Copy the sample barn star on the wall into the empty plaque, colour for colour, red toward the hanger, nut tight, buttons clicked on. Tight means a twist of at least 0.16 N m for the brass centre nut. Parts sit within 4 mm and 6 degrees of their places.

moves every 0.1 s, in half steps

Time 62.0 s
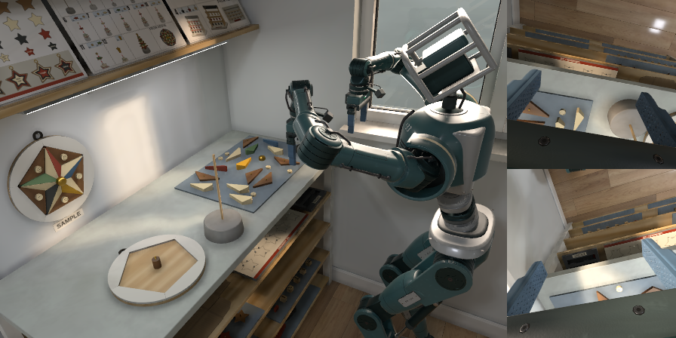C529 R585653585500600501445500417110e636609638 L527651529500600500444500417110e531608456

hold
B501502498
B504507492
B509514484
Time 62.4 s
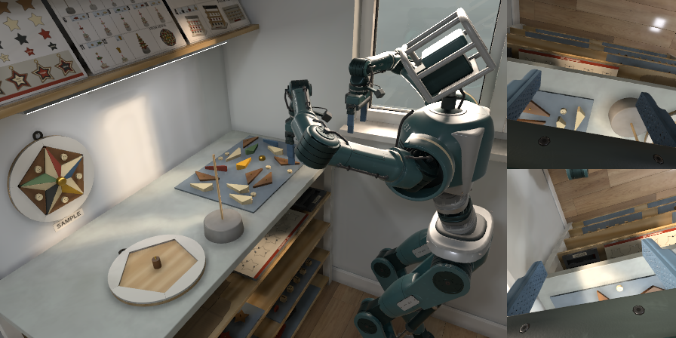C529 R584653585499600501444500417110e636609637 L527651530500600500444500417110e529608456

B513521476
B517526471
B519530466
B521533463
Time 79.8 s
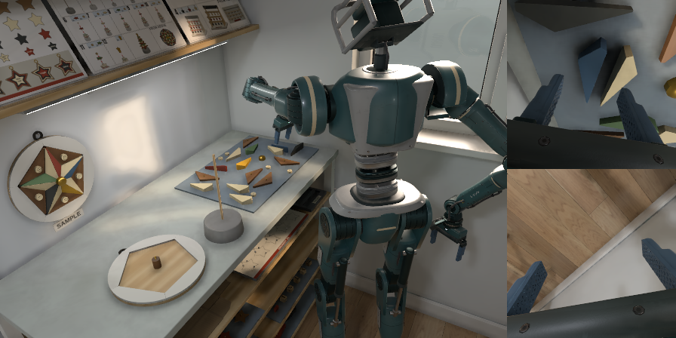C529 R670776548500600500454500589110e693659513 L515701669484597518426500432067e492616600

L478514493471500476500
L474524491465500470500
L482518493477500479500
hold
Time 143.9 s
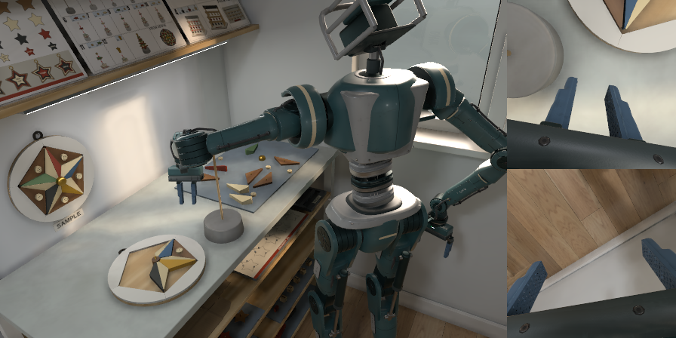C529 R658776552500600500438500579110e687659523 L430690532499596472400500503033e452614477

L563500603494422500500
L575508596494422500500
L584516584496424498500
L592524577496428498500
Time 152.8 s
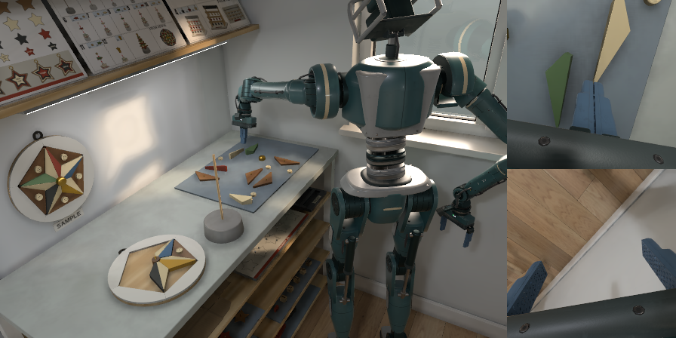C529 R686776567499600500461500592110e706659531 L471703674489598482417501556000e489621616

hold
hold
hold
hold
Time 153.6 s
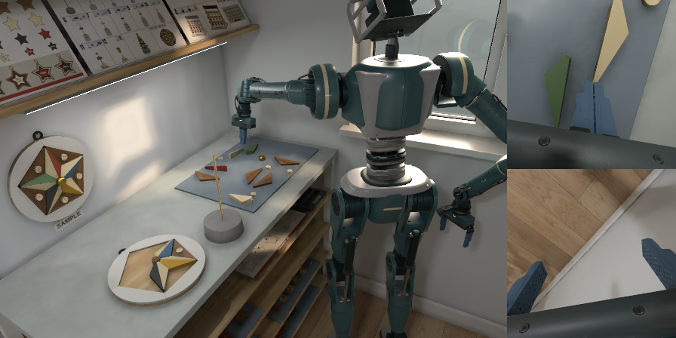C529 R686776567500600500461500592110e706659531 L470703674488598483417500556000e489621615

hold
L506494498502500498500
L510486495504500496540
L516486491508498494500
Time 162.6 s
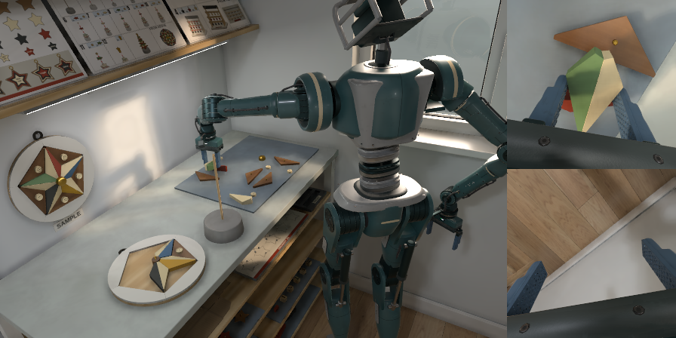C529 R671776562500600500446500584110e698659531 L435704617501600500409501541052e458617558

B467526547
B473521538
B482514527
B492506513
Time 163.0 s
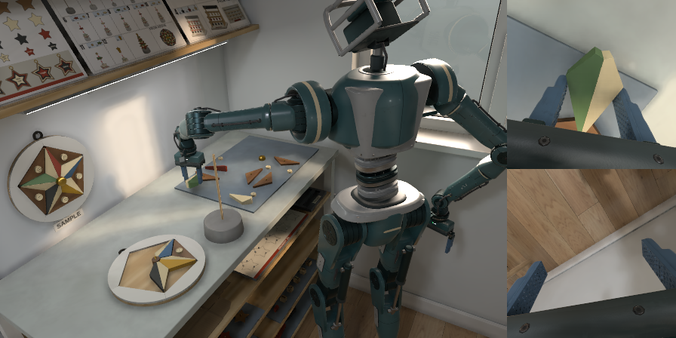C529 R662776558500600500437500578110e691659529 L422703588501600501405501531052e450617528

hold
hold
hold
hold
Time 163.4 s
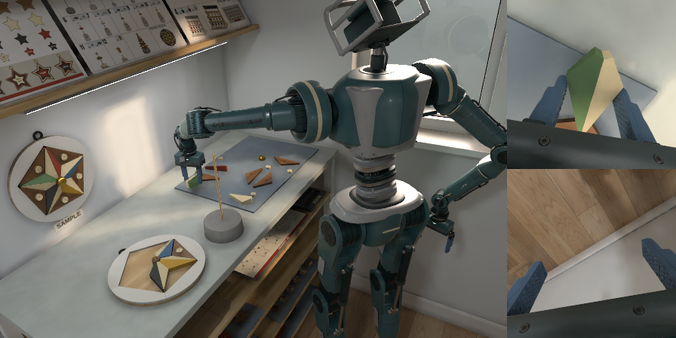C529 R662776559500600500437500578110e691659530 L422703589501600500405500531052e450617528

hold
hold
L498474492500494500500
L495454478500486500500
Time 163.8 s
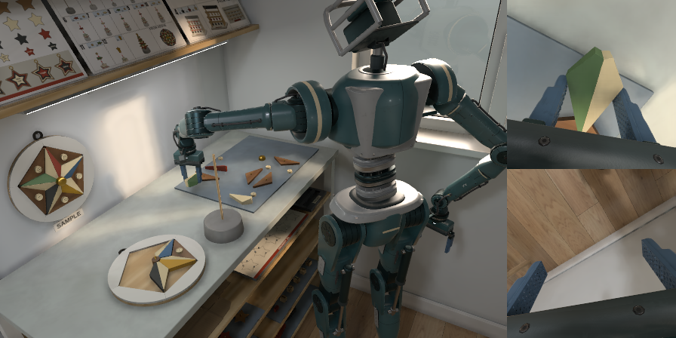C529 R662776559500600500437500578110e691659530 L422700588500600500404500528052e450616526

L489462445500468500500
L482482415500448500500
L477490393500434500500
L476492385500428500500
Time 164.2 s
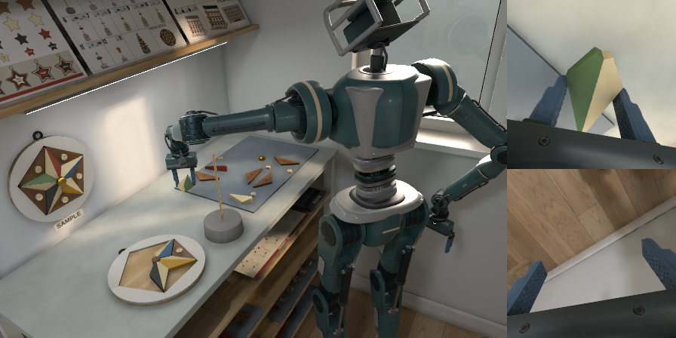C529 R662776559500600500437500578110e691659530 L418696568500600500401500488052e449613509

L476492383500426500500
L476494383500428500500
L476496383500428500500
L476498381500426500500
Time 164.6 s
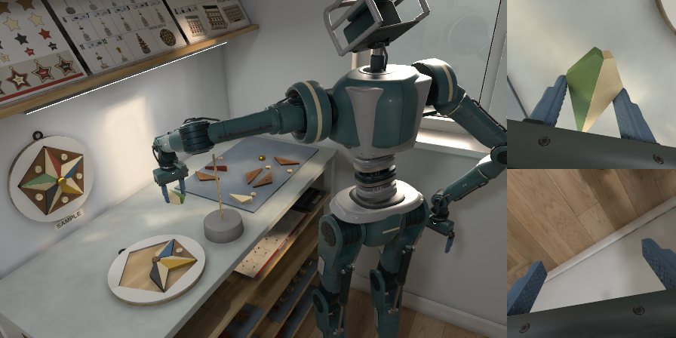C529 R662776559500600500437500578110e691659530 L414695546500600501418500443052e453611489

Re500500500 L476500381500426500500e532498428
L476500381498426500500
L476502383498428500500
L476504381500428500500
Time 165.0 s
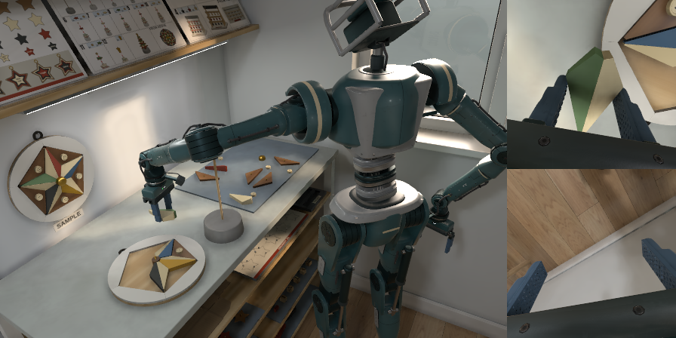C529 R662776559500600500437500578110e691659530 L408695517500600500467500406052e460610475

L476506381500428502500
L476506381500426502500e524502461
L476506383500428500500e520504471
L478510383500428500500e513506481
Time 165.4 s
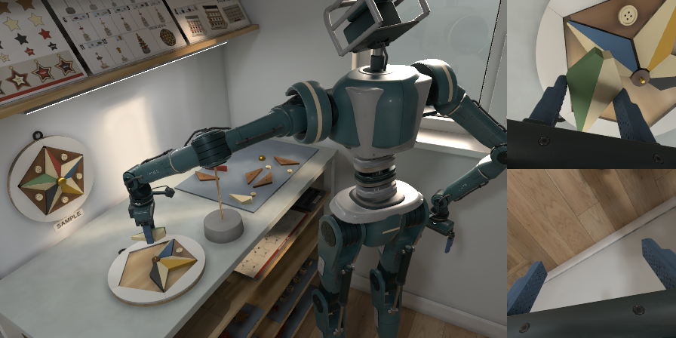C529 R662776559500600500437500578110e691659530 L403697491500600501522501402052e465610467

Re500500500 L478512385498428500500e511510489
L478510391498432502500
L482508417498450502500
L489506445500468500500
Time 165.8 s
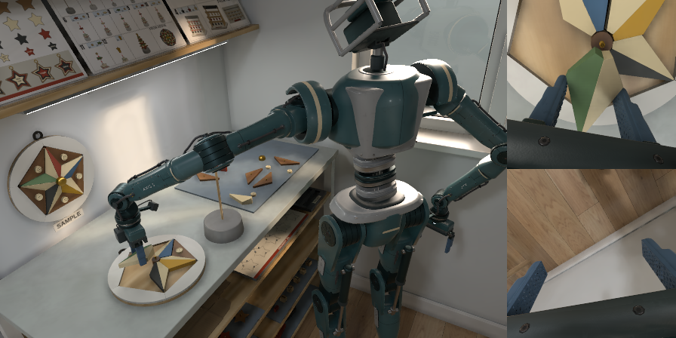C529 R662776559500600500437500578110e691659530 L399700471500600500561500421052e467612465

L493502474500484500500
hold
hold
hold
hold
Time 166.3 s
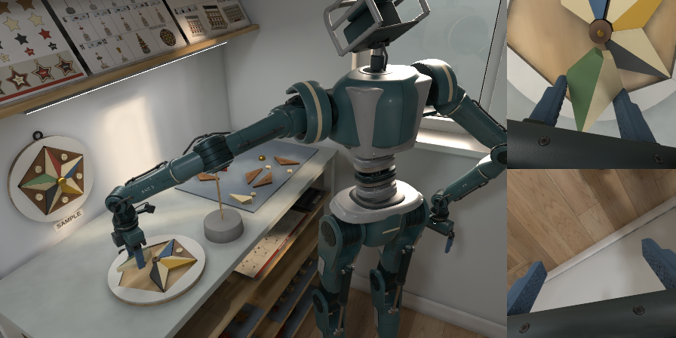C529 R662776559500600500437500578110e691659530 L399700469500600500565500424052e466613466

hold
L502502504
hold
hold
hold
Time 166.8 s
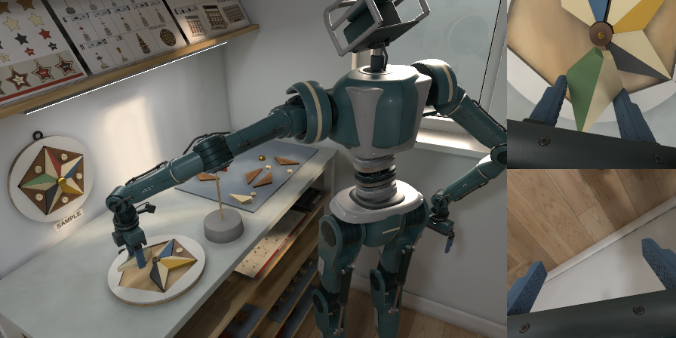C529 R662776559500600500437500578110e691659530 L399700469500600500565500424052e466613466

L496522498
L490544497
L490550499
L494542498
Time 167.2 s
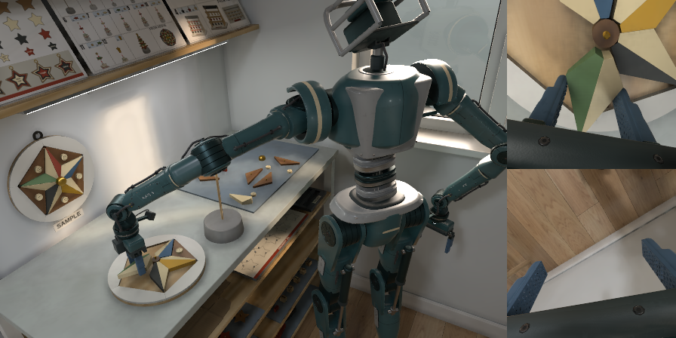C529 R662776559500600500437500578110e691659530 L398706469500600500565500424052e464618470

L498528498
L500518500e502518504
L500512498e506518498
L500510498e504514500
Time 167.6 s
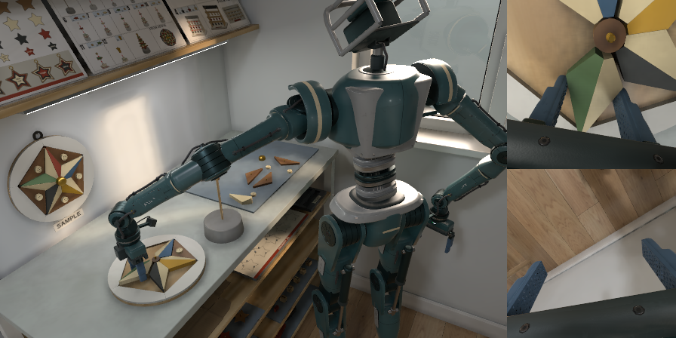C529 R662776559500600500437500578110e691659530 L397713469500600500565500424052e463622471

L502506502e504508498
Le506506496
L502502500
L502502502
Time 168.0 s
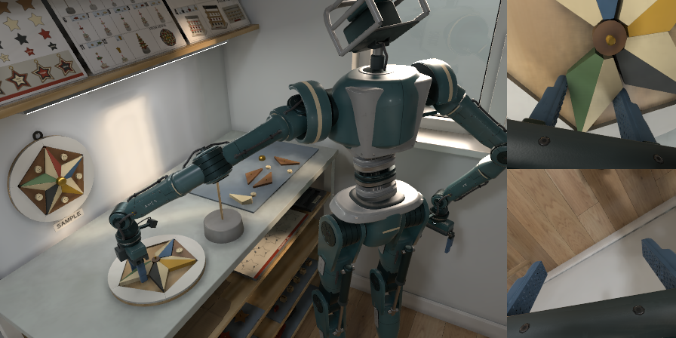C529 R662776559500600500437500578110e691659530 L398714469500600500565500424052e464624471

Le504506496
hold
hold
hold
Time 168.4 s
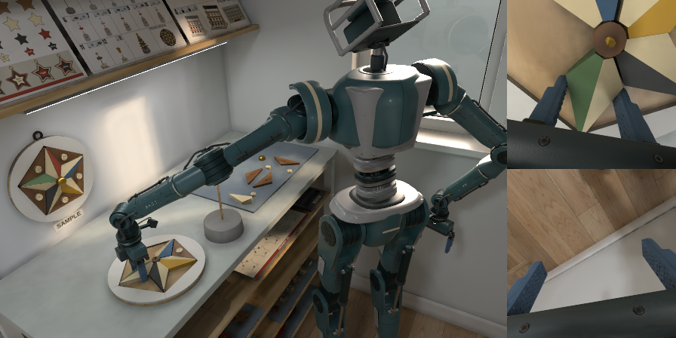C529 R662776559500600500437500578110e691659530 L398714469500600500565500424052e464624471

L500500500500500500510
L500500500500500500507
hold
hold
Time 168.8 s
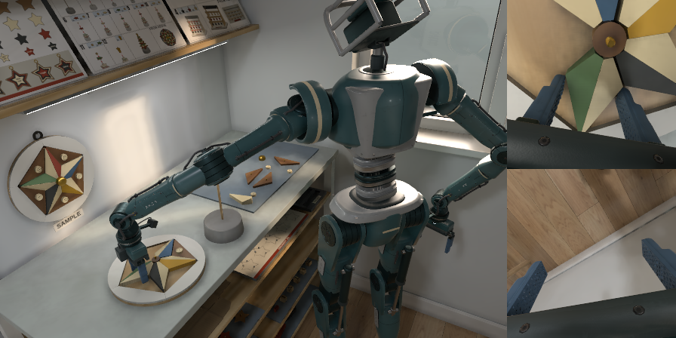C529 R662776559500600500437500578110e691659530 L398714469500600500565500424059e464624471

L500490500
L500474500
L502454500
L502434502
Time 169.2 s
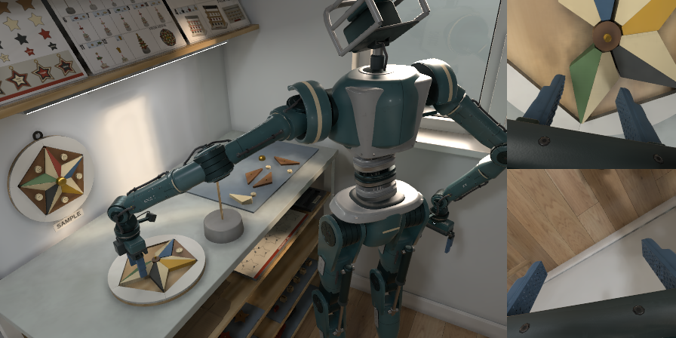C529 R662776559500600500437500578110e691659530 L398706469500600500565500424059e465621468

L503436512500502500500
L504458532502506498500
L509480565504512494474
L515490597507518490500
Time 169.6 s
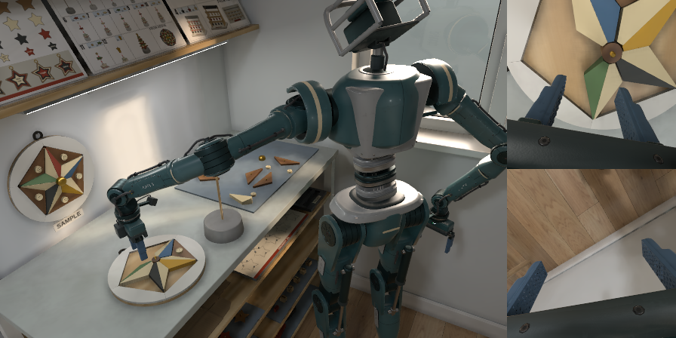C529 R662776559500600500437500578110e691659530 L399698479503600502559500420052e467615466

L520492617507522488500
L524492623507522488500
L530494622507522488500
L538496618507524488500
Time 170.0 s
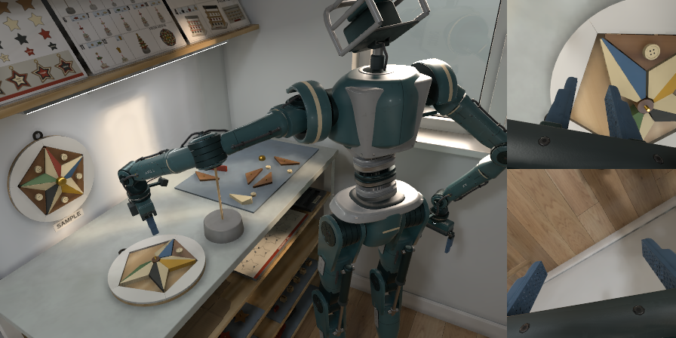C529 R662776559500600500437500578110e691659530 L405696505512599505545500411033e462614472

L546496617507524486500
L550496613507524486500
L558496609505526486500
L569498604505526484500
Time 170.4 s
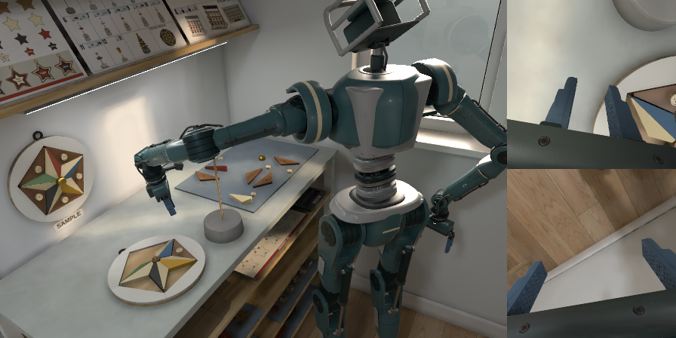C529 R662776559500600500437500578110e691659530 L417695530523597506527499404033e457613480

L577500598505526484500
L581502594503526484500
L588502589503526484500
L594504581503524486500
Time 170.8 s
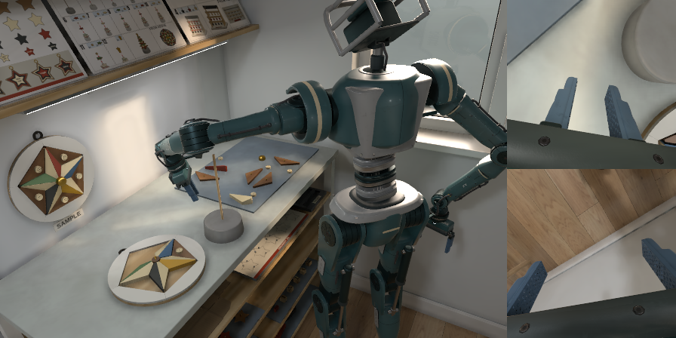C529 R662776559500600500437500578110e691659530 L432695547533594503510499400033e453612490

L600504573501524486500
L603504569501524484500
L607506564501524484500e487496559
L611508554499524486500
